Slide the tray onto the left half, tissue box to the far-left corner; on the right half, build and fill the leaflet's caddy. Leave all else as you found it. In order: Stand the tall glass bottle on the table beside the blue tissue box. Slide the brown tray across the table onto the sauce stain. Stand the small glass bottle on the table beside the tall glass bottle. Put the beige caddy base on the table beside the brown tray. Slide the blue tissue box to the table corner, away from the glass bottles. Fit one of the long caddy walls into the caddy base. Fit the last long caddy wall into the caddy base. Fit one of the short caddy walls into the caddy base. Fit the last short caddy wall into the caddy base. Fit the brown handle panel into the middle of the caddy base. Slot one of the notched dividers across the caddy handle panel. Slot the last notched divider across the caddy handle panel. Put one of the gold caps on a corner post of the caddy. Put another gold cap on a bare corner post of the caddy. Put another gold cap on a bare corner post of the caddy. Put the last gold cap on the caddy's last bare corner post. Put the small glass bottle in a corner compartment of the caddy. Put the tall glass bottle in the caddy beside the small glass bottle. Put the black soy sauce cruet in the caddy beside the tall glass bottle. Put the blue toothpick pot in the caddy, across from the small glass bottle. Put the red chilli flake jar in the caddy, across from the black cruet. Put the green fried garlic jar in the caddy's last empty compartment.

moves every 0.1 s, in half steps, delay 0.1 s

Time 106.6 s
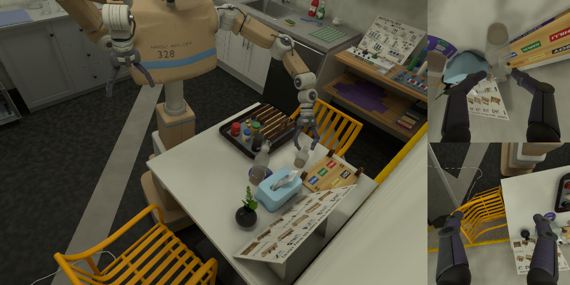C546 R440636440500600500588500547126t500426646i500574647e390563469 L624721460504575433600500507044t500531646i500470647e589644548

hold
L497496502
hold
hold
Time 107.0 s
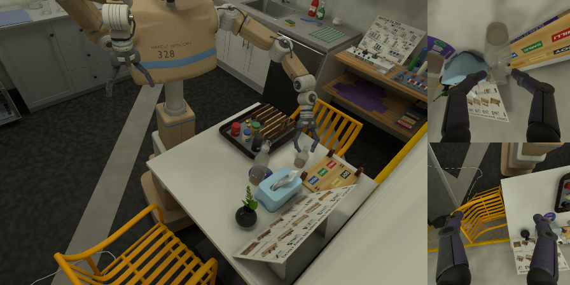C546 R440636440500600500588500547126t500426646i500574647e390563469 L624722459505574433600500507044t500531646i500470647e589644547

Lt500495500i500506500
Lt500488500i500512500
Li500512500
Lt500492500i500507500
Lt500497499i500507498
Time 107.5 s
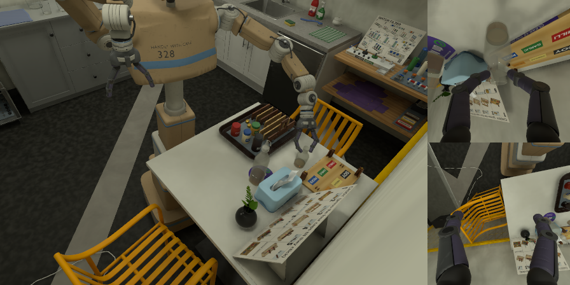C546 R440636440500600500588500547126t500426646i500574647e390563469 L624722459505574433600500507025t500521646i500479647e589644547

Lt500492497i500515495
Lt500487494i500522490
Lt500486494i500521491
Lt500485494i500522491
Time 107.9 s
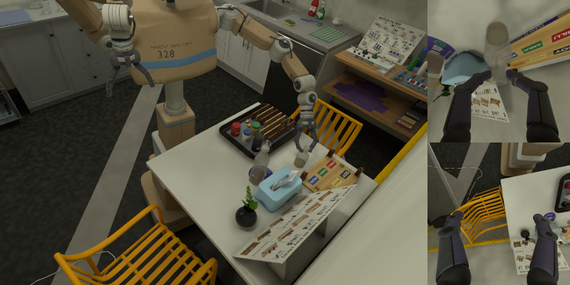C546 R440636440500600500588500547126t500426646i500574647e390563469 L624722459505575433600500507021t500520645i500482646e589644547

hold
Lt500485495
hold
L495492503
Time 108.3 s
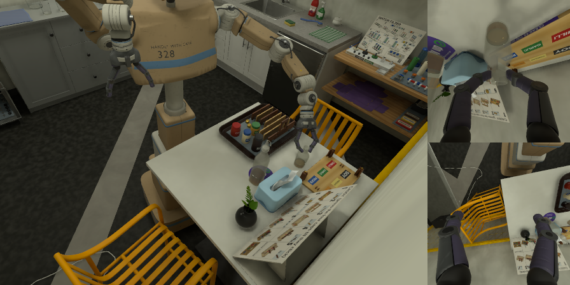C546 R440636440500600500588500547126t500426646i500574647e390563469 L624722459505574433600500507021t500520645i500482646e589644547

L495478503
L495460503
L488438508
L479422516e526452540
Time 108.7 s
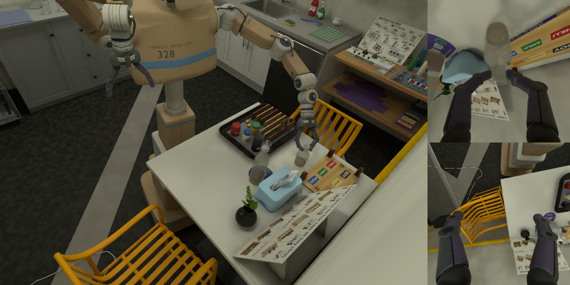C546 R440636440500600500588500547126t500426646i500574647e390563469 L624717460505574433600500507021t500519646i500482646e592640551

L464418526e526450555
L448422537e523456564
L433430544e519464566
L426442548
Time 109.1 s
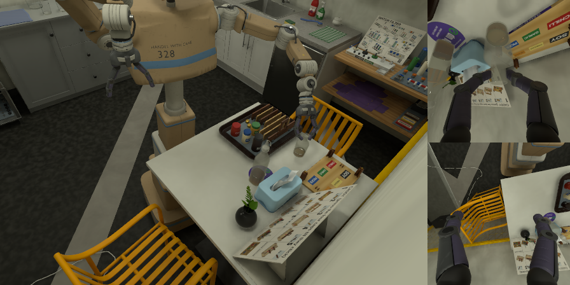C546 R440636440500600500588500547126t500426646i500574647e390563469 L616702465506574433600499508021t500519646i500482646e597631565

L419452548
L416456547
L411466546
L407470544
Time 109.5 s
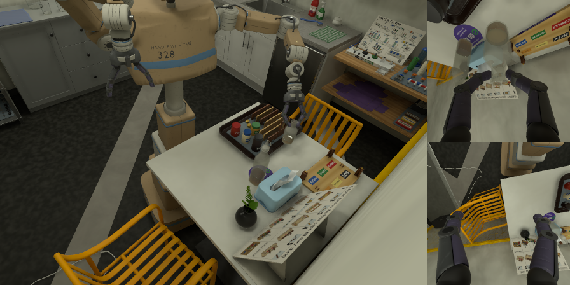C546 R440636440500600500588500547126t500426646i500574647e390563469 L600693475506574433600499508021t500519646i500482646e598628577

L403476537
L399478532
L397484522
L397488510
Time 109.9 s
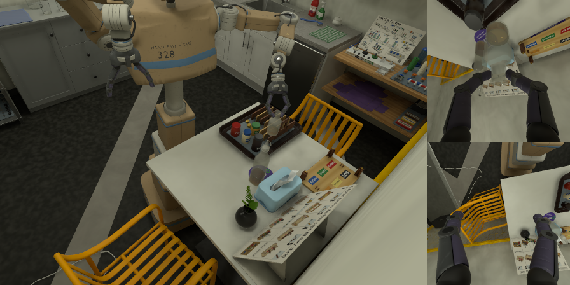C546 R440636440500600500588500547126t500426646i500574647e390563469 L581688482506574433600499508021t500519646i500482646e598627579

L394492495501500502500
L398496479e493494397
L406500459e482490378
L417502442e470494374
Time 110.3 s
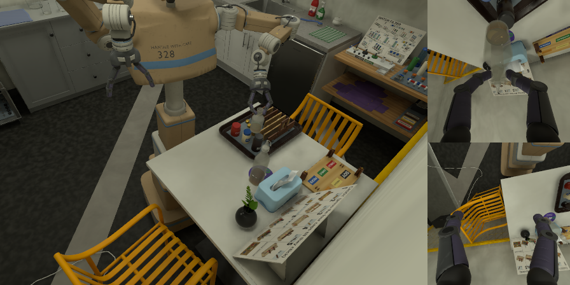C546 R440636440500600500588500547126t500426646i500574647e390563468 L561688480505574433600500508021t500519646i500482646e596626560

L431506428e460502383
L442510418e457510397
L456512414e457514416
L466514412e457516430
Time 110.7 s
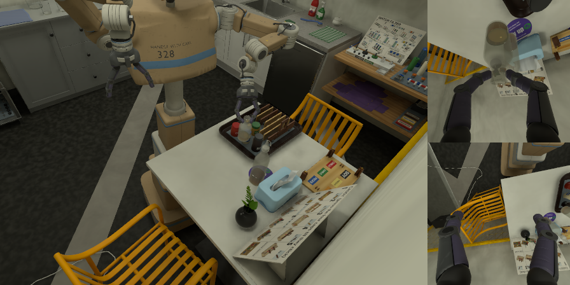C546 R440636440500600500588500547126t500426646i500574647e390563469 L548690464505575434600500508021t500519646i500481646e588627538

L475516411e456518440
L481520409e455520446
L486526409e454518449
L490528408
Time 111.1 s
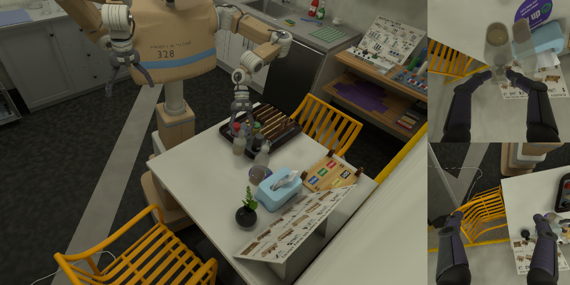C546 R440636440500600500588500547126t500426646i500574647e390563468 L543695445505575434600500508021t500519646i500482646e578630526

L496534410
L499540415
L501550425
L503556438
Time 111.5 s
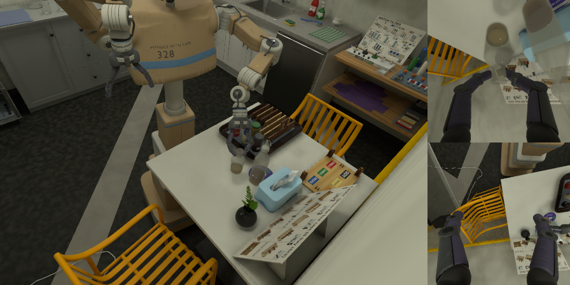C546 R439636440500600500588500547126t500426646i500574647e390563469 L541703426505575434600500508021t500519646i500482646e566636516

L504556459
L505548478
L505538492
L504526502
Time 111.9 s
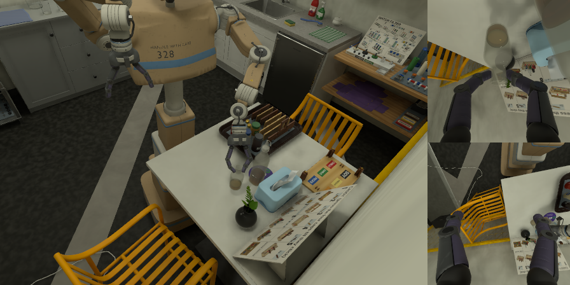C546 R439636440501600500588500547126t500426646i500574647e389563469 L541715417505575434600500508021t500519646i500482646e557642513

L504514507
L503502505
hold
hold
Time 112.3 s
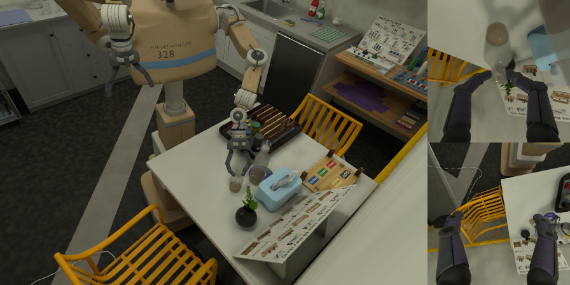C546 R439636440501600500588500547126t500426646i500574647e389563469 L542718417505575434600500508021t500519646i500482646e556644513

hold
hold
L503496505
L504498507
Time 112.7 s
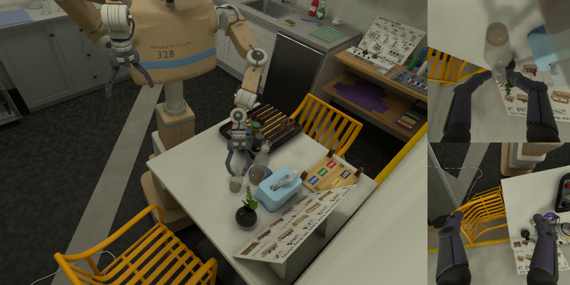C546 R439636440501600500588500547126t500426646i500574647e389563469 L542718417505575434600500508021t500519646i500482646e556644513

hold
hold
hold
L502504503
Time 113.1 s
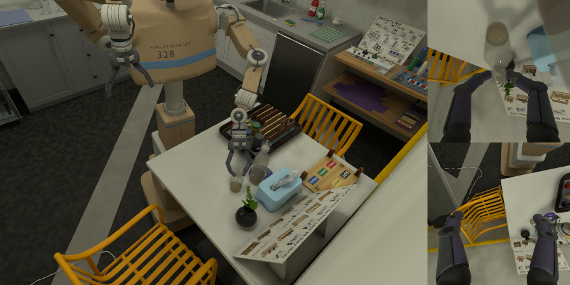C546 R439636440501600500588500547126t500426646i500574647e389563469 L542718417505575434600500508021t500519646i500482646e557644513

L504512502
L502516503
L502512503
L501506504
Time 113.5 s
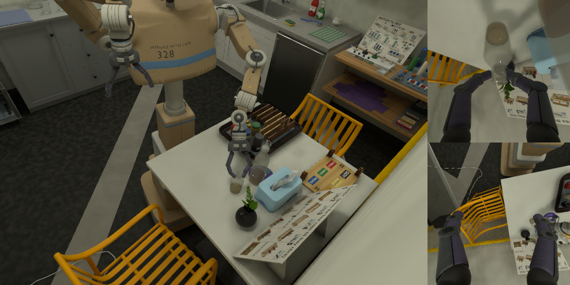C546 R439636440501600500588500547126t500426646i500574647e389563469 L542721417505575434600500507021t500519646i500482646e555646513

hold
hold
Lt500489496i500516495
Lt500496499i500506499
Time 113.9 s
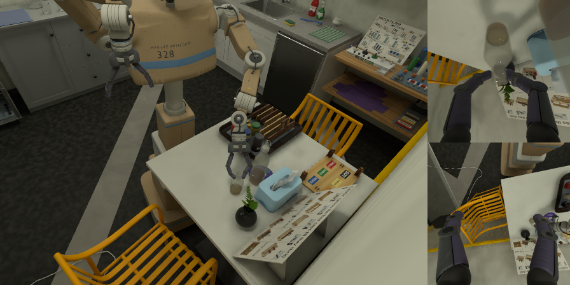C546 R439636440501600500588500547126t500426646i500574647e389563469 L543722417505575434600500508021t500519646i500481646e555646513

Lt500501500i500499500
Lt500503500i500497500
Lt500505500i500496500
Lt500511500i500489500
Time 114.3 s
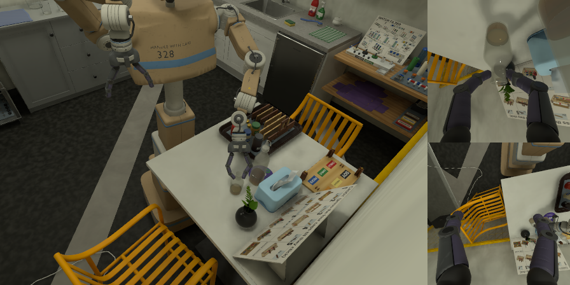C546 R439636440501600500588500547126t500426646i500574647e390563469 L543722417505575434600500508026t500522646i500479647e555646513

Lt500509500i500491499
Li500494500
Lt500501500i500498500
hold
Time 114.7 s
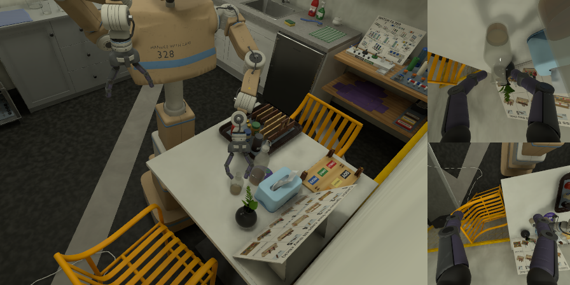C546 R439636440501600500588500547126t500426646i500574647e390563469 L543722417505575434600500508045t500531646i500470646e555646513

L501494504
L501486504
L501474504
L501462504
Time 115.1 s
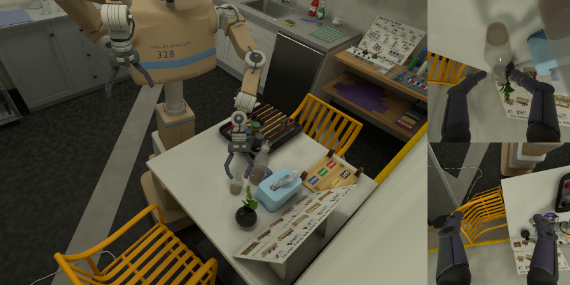C546 R439636440501600500588500547126t500426646i500574647e390563469 L542720417505575434600500508044t500531646i500470647e556645513

L501456504
L501462504
L501474504
hold
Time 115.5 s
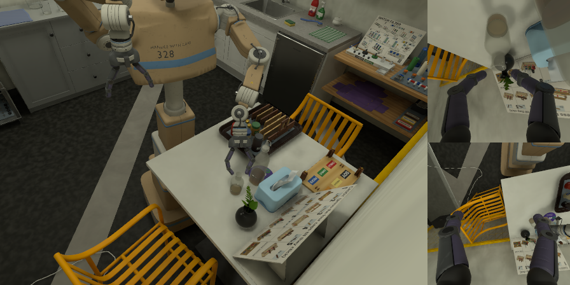C546 R439636440501600500588500547126t500426646i500574647e390563469 L543713417505574433600500508044t500531646i500470647e558641514

hold
hold
L501496504
L501494504
L501486504
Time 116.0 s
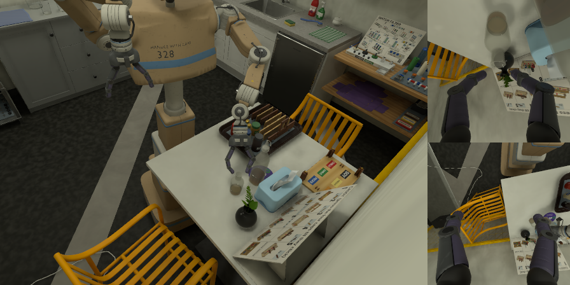C546 R439636440501600500588500547126t500426646i500574647e390563469 L543712417505575434600500508044t500531646i500470647e559641514

L501480504
L501484504
hold
hold
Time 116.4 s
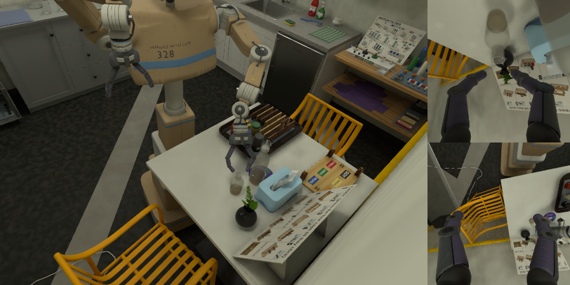C546 R439636440501600500588500547126t500426646i500574647e390563469 L543710417505575434600500508044t500531646i500470647e559640514

hold
B499502493
B498506482
B497511469
B496516456
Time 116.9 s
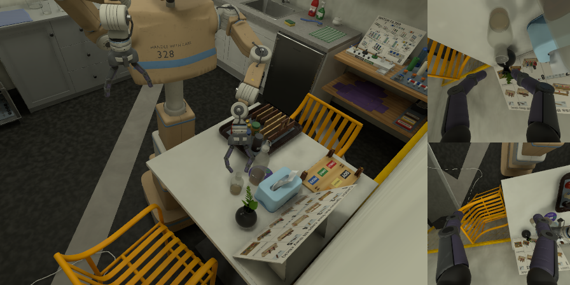C546 R437636442501600500590499544126t500426646i500574647e388563474 L539710416503575434600500504044t500531646i500470647e560640511

B495520445
B494523436
B493526428
B493528422
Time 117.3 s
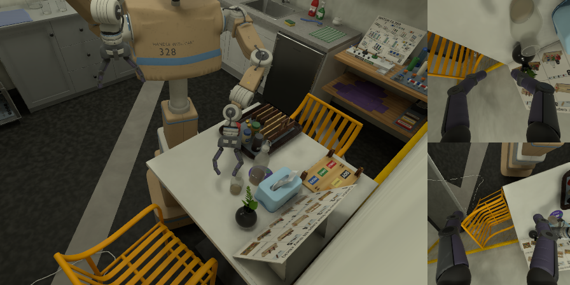C546 R427636453501600500596500529126t500426646i500574647e383563494 L524710411492575434599500488044t500531646i500470647e559640500

B493529419
B493529420
B493528422
B494527427
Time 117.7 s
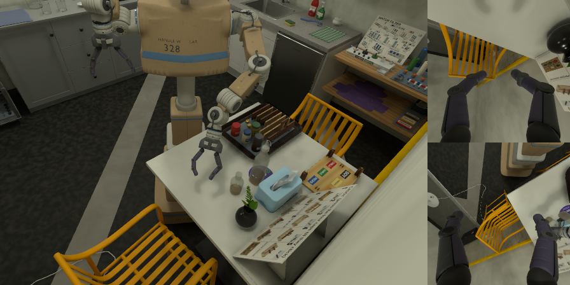C546 R415636471501600500600499507126t500426646i500574647e382563521 L500710408477575437594500465044t500531646i500470647e555640487

B494523435
B494520443
B495517453
B497512466
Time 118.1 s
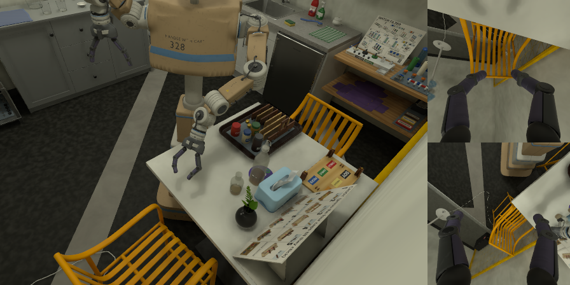C546 R410636487500600499599500489126t500426646i500574647e386563540 L482710409466575443586500449044t500531646i500470647e550640478

B498507480
hold
hold
hold
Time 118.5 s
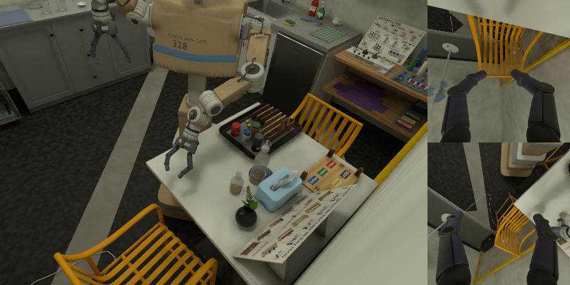C546 R409636491500600499599500484126t500426646i500574647e387563544 L477710410463575444584500445044t500531646i500470647e549640476

hold
hold
hold
hold
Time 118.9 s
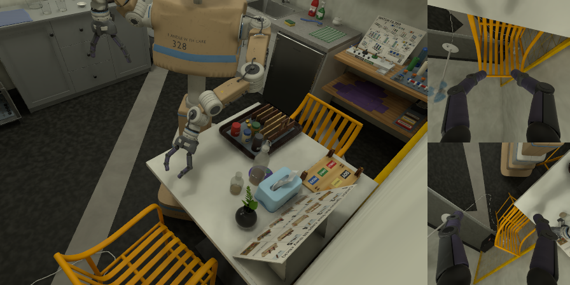C546 R409636491500600500599500484126t500426646i500574647e387563544 L477710410464575444584500445044t500531646i500470647e549640476

hold
Lt500502501i500498501
Lt500518502i500483502
Lt500543498i500457498
Lt500559486i500441487
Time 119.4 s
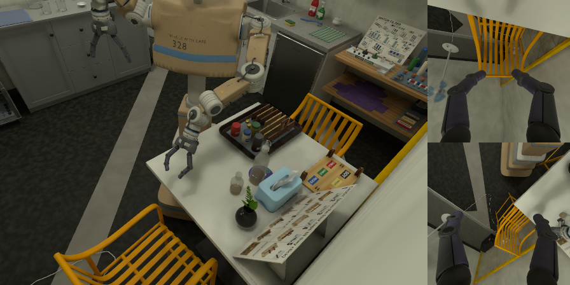C546 R409636491500600500599500484126t500426646i500574647e387563544 L477710410464575444584500445063t500541648i500461649e549640476

Lt500551479i500446480
Lt500531482i500465482
Lt500513490
Li500493495
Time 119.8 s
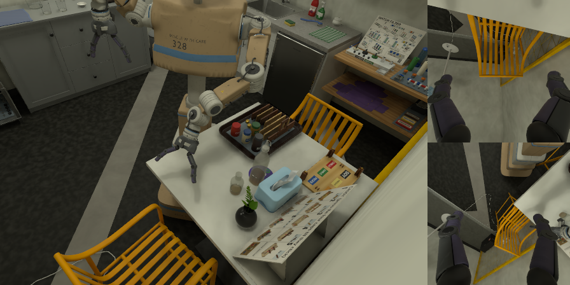C546 R409636491500600500599500484126t500426646i500574647e387563544 L477710410464575444584500445126t500594633i500402631e549640476

Lt500504496
Lt500501498
L505490504t500491507i500511506
L514472503500498500500t500498501i500503503
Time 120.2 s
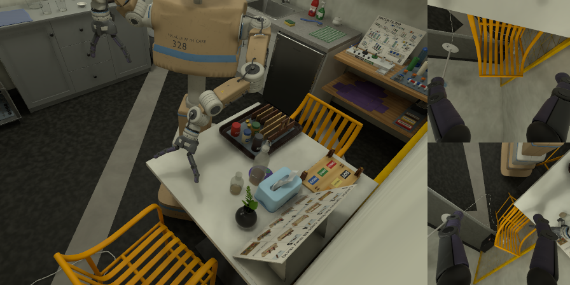C546 R409636491500600500599500484126t500426646i500574647e387563544 L477710410464575444584500445126t500601627i500398629e549639476

L534456501500494500500t500499501i500502501
L561448500503488499500t500495504i500505502
L589450501505482498500t500494504i500503501
L604460500505480498500t500494505i500505502
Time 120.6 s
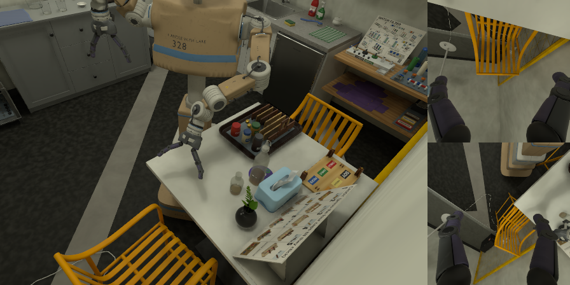C546 R409636491500600500599500484126t500426646i500574647e387563544 L485702410467575443587500450126t500595632i500405633e559634474

L612468501505478498500t500497502i500504503
L613476503505478498500t500493504i500512507
L615480504505476498500t500499501i500503502e569478507
L614484506505476498500t500501499i500499499
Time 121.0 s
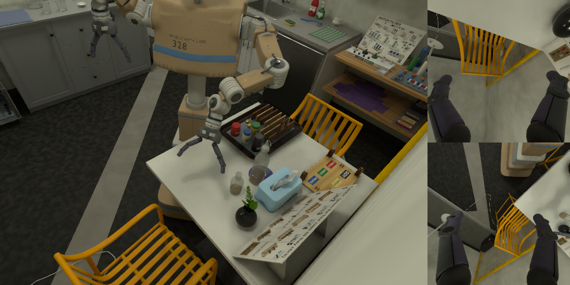C546 R409636491500600500599500484126t500426646i500574647e387563544 L508696410477577441593500464126t500588636i500413638e575631475

L616486507505476498500t500503498
L616488509505476498500t500502499
L615490510506476500500
L612492512506476500500
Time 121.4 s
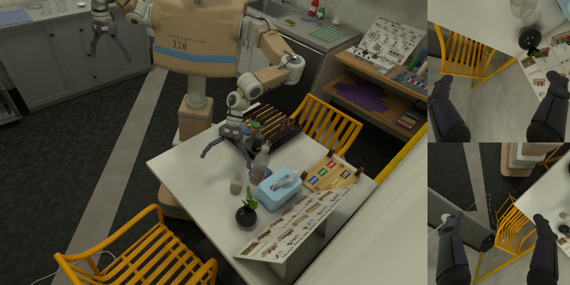C546 R409636491500600500599500484126t500426646i500574647e387563544 L531694411488579440598500480126t500591635i500410636e589629480

L614494514507476498500
L613494516505476498500
L613494516504476499500
L610496517504476499500e550486532
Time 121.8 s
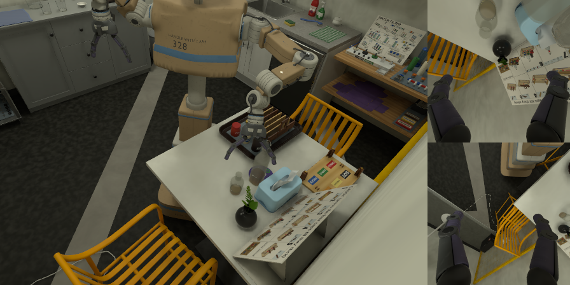C546 R409636491500600500599500484126t500426646i500574647e387563544 L555693414498582442600500497126t500592635i500410636e602628487

L610496519506476500500e546486533
L609498521506476500500
L608500523506476500500
L610500526504476499500
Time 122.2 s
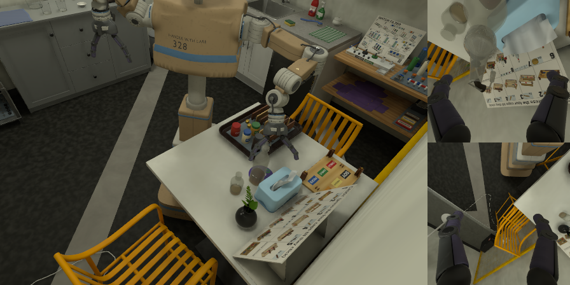C546 R409636491500600500599500484126t500426646i500574647e387563544 L578693417507584446599501514126t500592635i500410636e611626495

L612500526504476499500
L611504528504476499500
L608506529506478502500
L606508531504478501500
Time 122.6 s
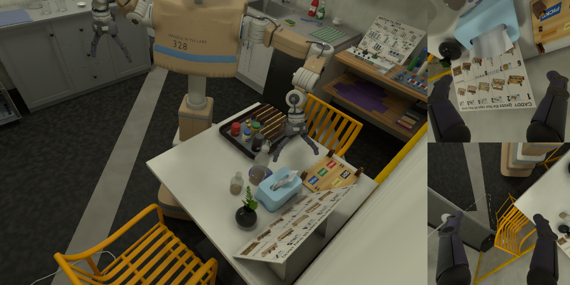C546 R410636491500600500599500484126t500426646i500574647e387563544 L602694422515586451595500530126t500592635i500410636e619626504

L604510530504476501500
L605514532504476501500
L601518533504478501500
L604522536504478501500
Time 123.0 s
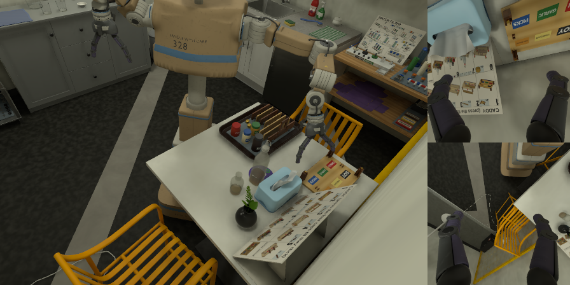C546 R410636491500600500599500484126t500426646i500574647e387563544 L624698428521587456589501545126t500592635i500410636e624626511

L601528537504478501500
L598536536504478501500
L591548536504478501500
L580560532502482501500
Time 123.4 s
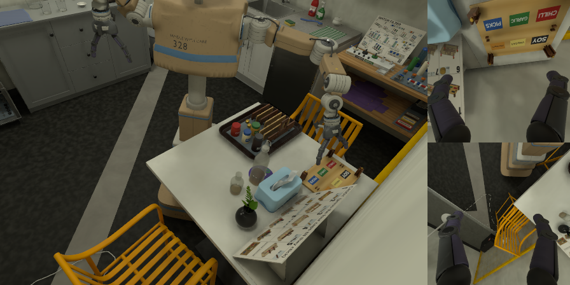C546 R410636491500600499599500484126t500426646i500574647e387563544 L645705435526589463581501558126t500592635i500410636e625628514

L568572530502484501500
L545576522500490500500e485528478
L525568513500494500500
L508550507
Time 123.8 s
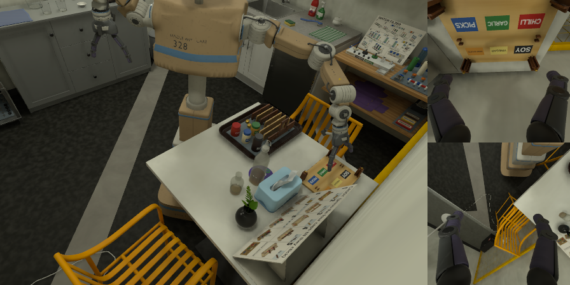C546 R410636491500600499599500484126t500426646i500574647e387563544 L658720440528590467575501566126t500591635i500410636e622633510

L499534504
L497512503
hold
hold
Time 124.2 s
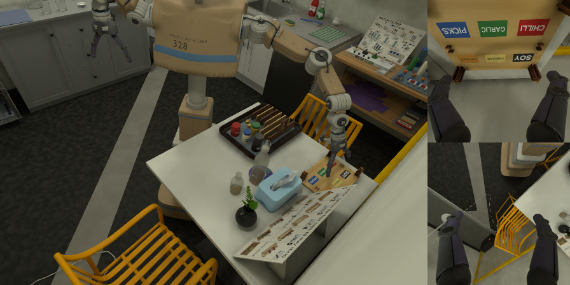C546 R409636491500600500599500484126t500426646i500574647e387563544 L659727440528590467575501567126t500591635i500410636e621636509

hold
hold
hold
L493496502
L491496501
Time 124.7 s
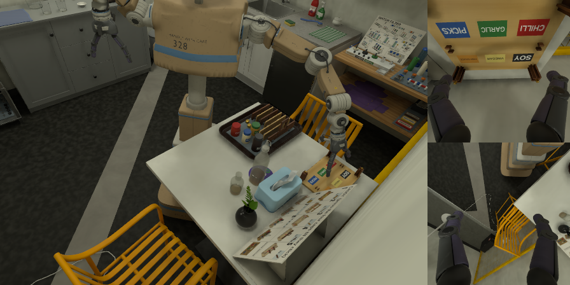C546 R410636491500600500599500484126t500426646i500574647e387563544 L659727440528590467575501566126t500591635i500410636e621636509

hold
L497494503
hold
hold
L495510502
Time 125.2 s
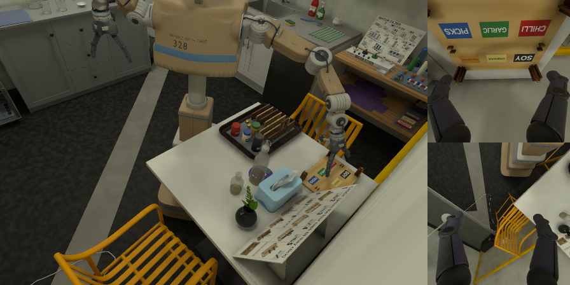C546 R410636491500600500599500484126t500426646i500574647e387563544 L658726440528590467575501566126t500591635i500410636e621636509

L491524501
L489540500
L492548499
L493552502
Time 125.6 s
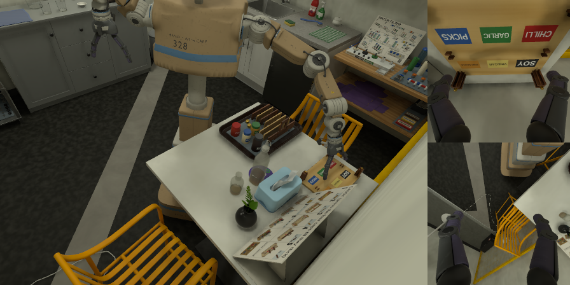C546 R410636491500600500599500484126t500426646i500574647e387563544 L657735440528590467575501567126t500591635i500410636e618641506

L495548502499502497500
L497538503
L497528503
L497520503
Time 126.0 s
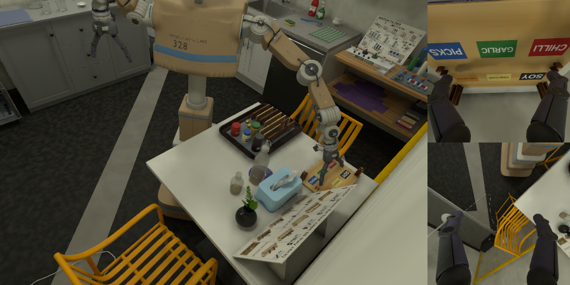C546 R410636491500600500599500484126t500426646i500574647e387563544 L657744439529590467575500566126t500591635i500410636e612648503

L497514503
L497506503
hold
hold
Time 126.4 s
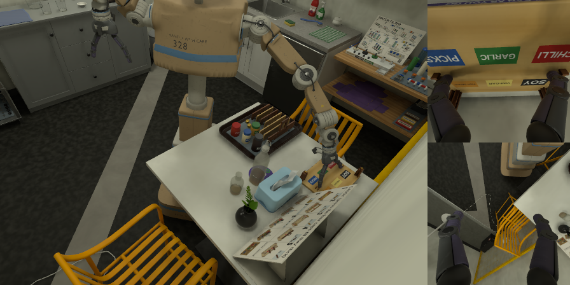C546 R410636491500600500599500484126t500426646i500574647e387563544 L657746439529590467575500566126t500592635i500410636e609651501

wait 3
L498496506
hold
hold
L499498504t500506495i500493496
Lt500512489i500488493
L497500501t500513488i500489493
